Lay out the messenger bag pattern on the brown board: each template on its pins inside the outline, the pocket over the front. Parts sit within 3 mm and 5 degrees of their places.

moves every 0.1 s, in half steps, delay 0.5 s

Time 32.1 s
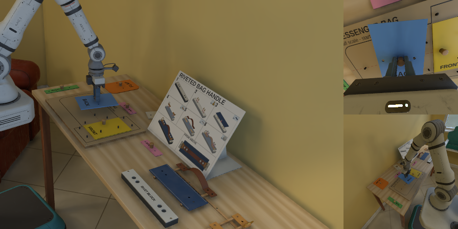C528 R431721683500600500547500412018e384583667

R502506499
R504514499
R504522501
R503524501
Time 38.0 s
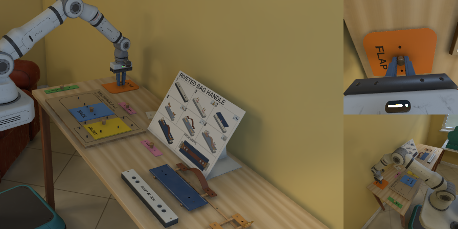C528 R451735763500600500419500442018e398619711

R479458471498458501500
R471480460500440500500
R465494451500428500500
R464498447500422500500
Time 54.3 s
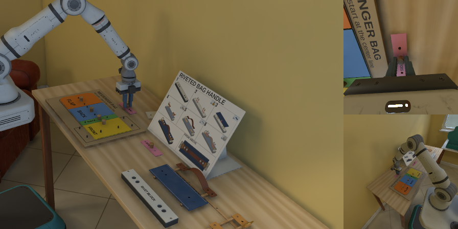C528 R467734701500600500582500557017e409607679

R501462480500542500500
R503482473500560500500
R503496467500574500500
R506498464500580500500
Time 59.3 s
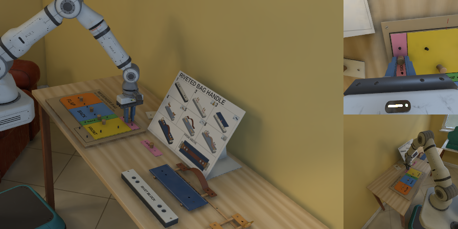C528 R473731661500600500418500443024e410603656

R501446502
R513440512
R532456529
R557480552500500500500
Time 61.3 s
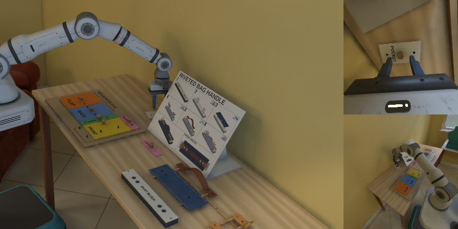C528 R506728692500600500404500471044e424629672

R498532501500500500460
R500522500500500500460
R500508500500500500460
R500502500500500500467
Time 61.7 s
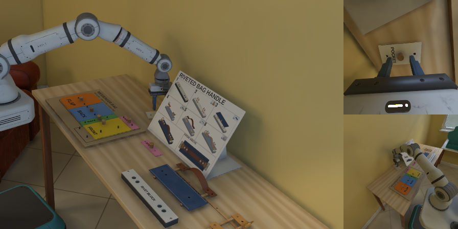C528 R506730691500600500404500471044e425629671

R500500500
hold
hold
hold
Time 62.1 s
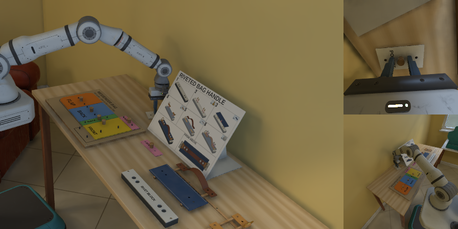C528 R506735691500600500404500471029e426633672

hold
R500492500
R500480500
R500456500
R497434499500498500500
R491426499500488500500
R482436496500476500500
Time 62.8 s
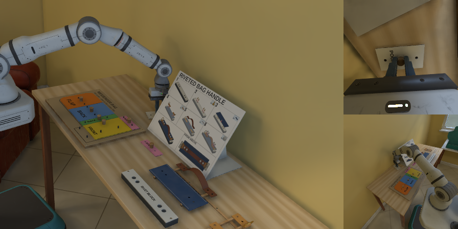C528 R506735691500600500404500471017e426633672

R468460493500456500500
R455480486500440500500
R445494482500426500500
R443498478500420500500
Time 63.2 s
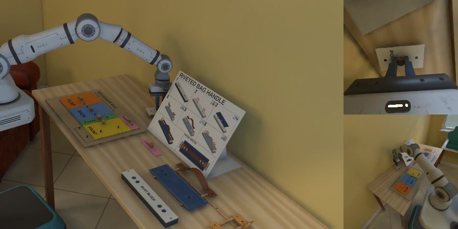C528 R507728691500600500404500471017e424629671

R444500473500418500500
R446500468500418500500
R449498463499416503500
R450498461499416503500
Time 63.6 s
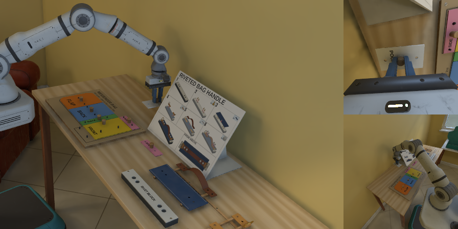C528 R501719690500600500416500446017e419618670

R454500459500416500500
R455500457500418500500
R457498452500418500500
R461498450498416501500
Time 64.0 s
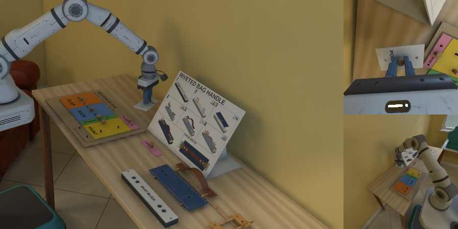C528 R490719684501600500457501410017e413608667

R461500450498416501500
R463500450500416500500
R463500450500418500500
R465498449500418500500
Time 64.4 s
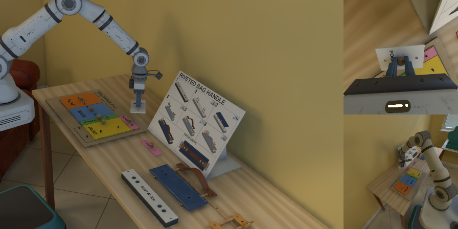C528 R480719676500600501513501401017e408602663

R465498449498416501500
R465498449498416501500
R465500449500416500500
R463500450500416500500
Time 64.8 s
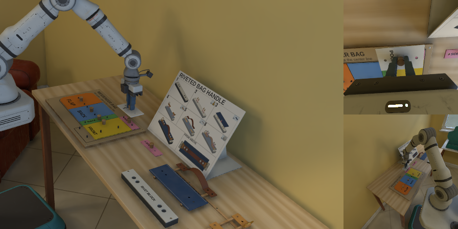C528 R473719666500600501565500424017e404597658

R461502450500418500500
R462504452498420501500
R464516460498426501500
R469526467500438500500
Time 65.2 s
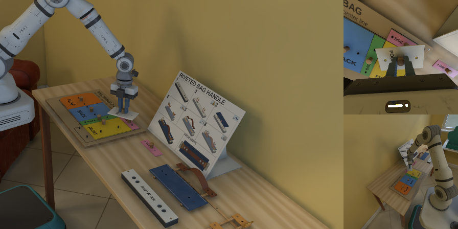C528 R465719656500600500596500472017e400593653

R479528478500458500500
R489520487500478500500
hold
R498502501500498500500
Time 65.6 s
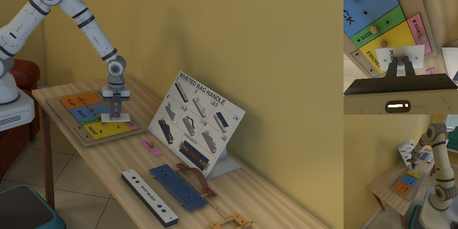C528 R458719646500600500596500527017e397590648

hold
hold
hold
R500504500
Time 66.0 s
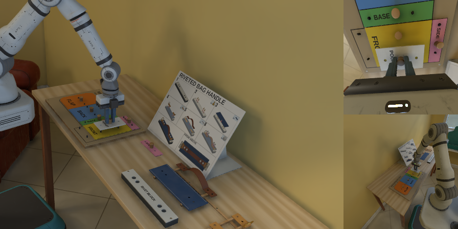C528 R453724641500600500583500556017e397591645

R502510499
R502514499
R502516499502500499500
R500516500
R498516501
R500516500
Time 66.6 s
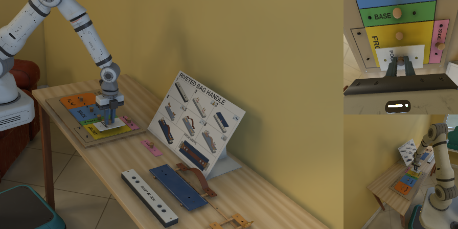C528 R453725641500600500582500557017e397591645

R500514500
R500510500
R500508500
hold
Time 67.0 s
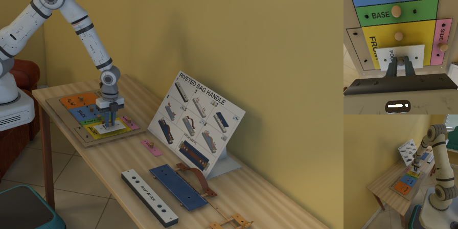C528 R454728641500600501582500557017e400593645

hold
hold
R500500500500500500510
hold
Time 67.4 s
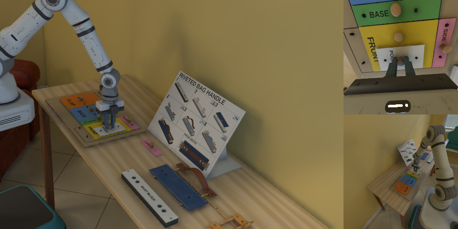C528 R454730641500600501582500557017e401594645

hold
hold
R500498500
R500490500
R500478500500500500517
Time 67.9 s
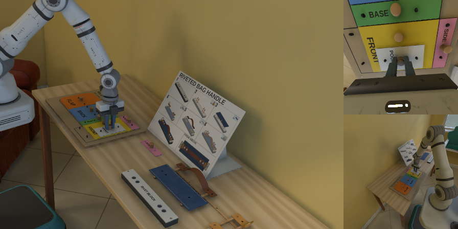C528 R454731641500600501582500557018e402595645

R500458500
R503442497500502500500
R516448492500516500500
R533468484500532500500
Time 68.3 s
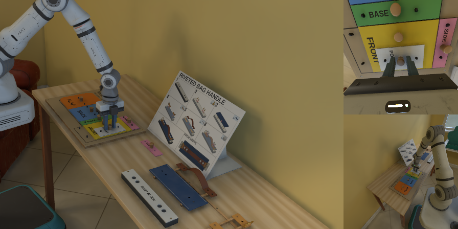C528 R454731641500600501582500557027e402595645

R556490472500554500500
R576498462500570500500
R586500456500582500500
R590500455498586501500
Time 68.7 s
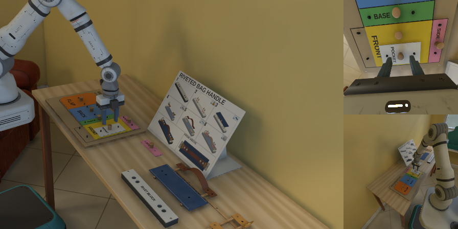C528 R454722641500600501583500556044e397591645

R588500456498586501500
R588500456500586500500
R590502455500586500500
R588506456500586500500
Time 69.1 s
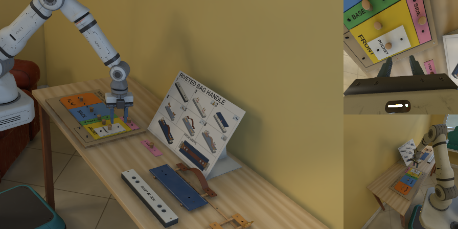C528 R466720635500600501598500520044e400593643

R579520461499576498500
R565534468499564498500
R543536478499542498500
R523528487500524500500
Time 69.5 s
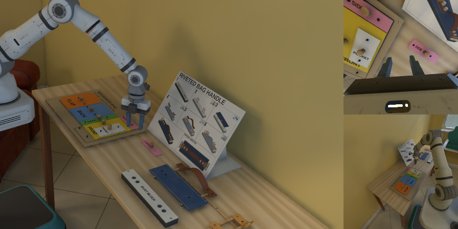C528 R484720626500600500592501461044e409603639

hold
hold
R500500500
hold
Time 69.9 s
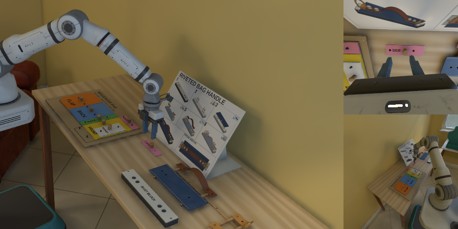C528 R499724619500600500563501422044e419617634

hold
R499506498
R501514497
R501528497497500499500
R500536500497500499460
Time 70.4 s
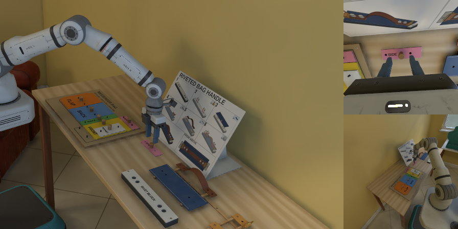C528 R500727618500600500558500418044e421622633

R498532501500500500460
R500522500500500500460
R501510497500500500467
R500504500
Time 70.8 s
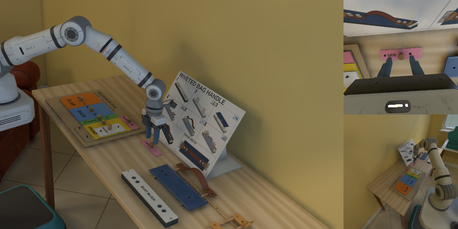C528 R501729618500600500558500418044e421622633

hold
hold
hold
hold
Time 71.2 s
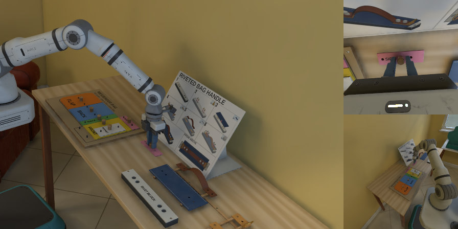C528 R501735618500600499558500418020e423625633

R500492500
R498480501
R498452501
R494432502
R480426503
R456440507503500501500
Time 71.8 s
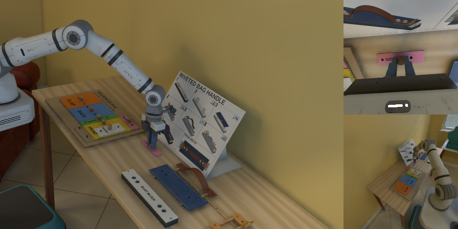C528 R501735618500600499558500418017e423626633

R420462514
R390482518
R368496524
R360500525
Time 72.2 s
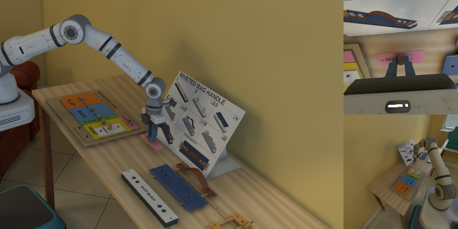C528 R500725618500600499558499418017e421621633

R358500525
R358500525
R358500525
R360502525
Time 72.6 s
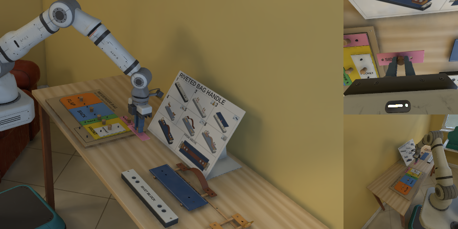C528 R483718621500600500558500418017e411606635

R374510522
R394518519
R430522512
R462516507
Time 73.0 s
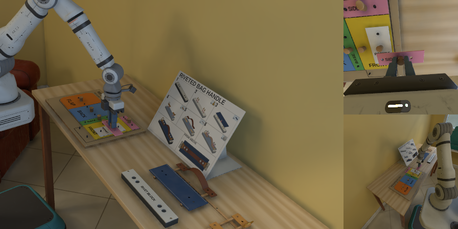C528 R455718625501600500558500418017e396591638

R486508503
hold
hold
R500500500
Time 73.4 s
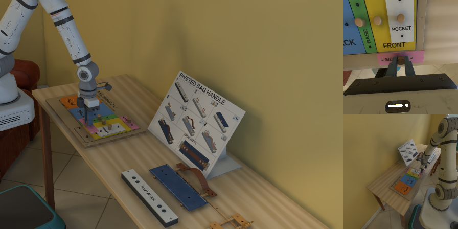C528 R431721630500600500558500418017e384583640

hold
R500504500
R500512500498498501500
R502522499
R502530499
R502530499499500498500
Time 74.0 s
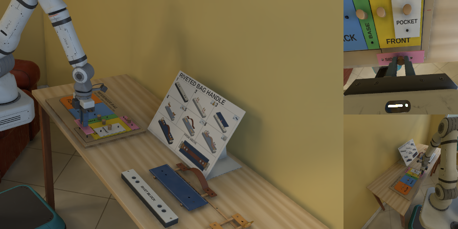C528 R428722630500600501558501418017e384582640

R500522500
R498516501
R500512500
R500510500
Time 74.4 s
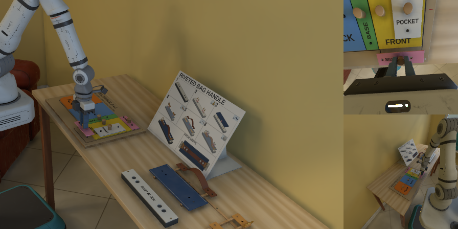C528 R428725630499600500558500419017e386583639

R500508500
R500506500
R500504500
hold
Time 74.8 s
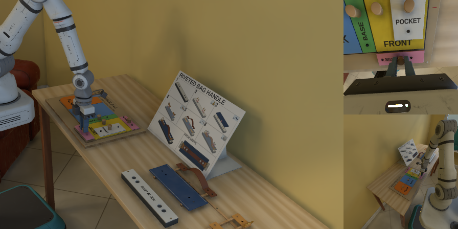C528 R428729630500600499558499419017e390586639

hold
R500500500500500500510
hold
hold
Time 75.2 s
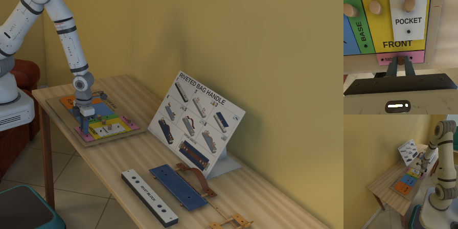C528 R428731630500600499558499419017e391587638

hold
R500498500
R500494500
R500486500503500501517
R498464501
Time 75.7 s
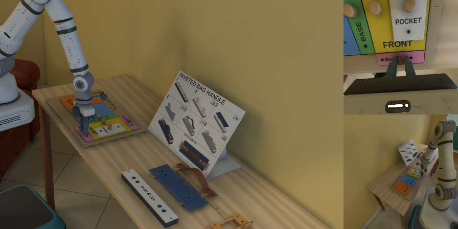C528 R428732630500600499558499419023e392587638

R498440501500500500540
R492418501500500500536
R490408501500500500500
R494402500
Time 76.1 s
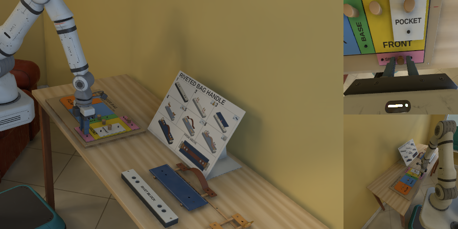C528 R428731630500600499558499419031e391587638

R498404501
R501418502
R500436500
R500460500
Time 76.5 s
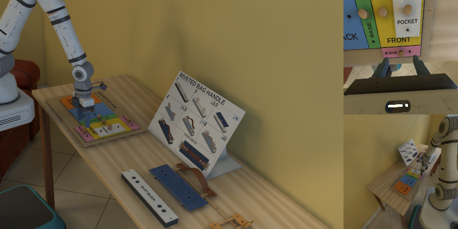C528 R427718630500600500558500419066e382581640

R500480500
R500494500
hold
hold
